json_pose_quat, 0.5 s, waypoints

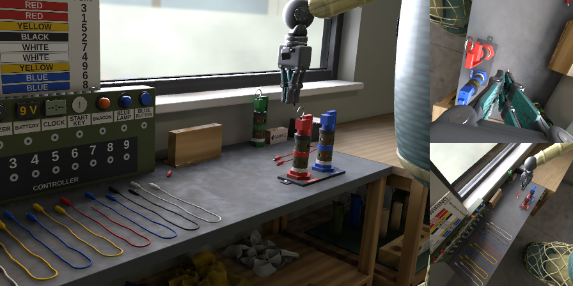R 603 -474 221, 1 1 -100, 98 -18 1, 2. Base. Camera 5 784 423, 54 -80 -24, -82 -57 5
{"arm": {"position": [0.603, -0.474, 0.221], "rotation": [0.002, -0.769, -0.640, -0.007], "gripper": 0.002}, "base": [0.000, 0.000, 0.000]}

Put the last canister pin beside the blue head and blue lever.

{"arm": {"position": [0.524, -0.505, 0.230], "rotation": [0.003, -0.773, -0.634, -0.004], "gripper": 0.000}}
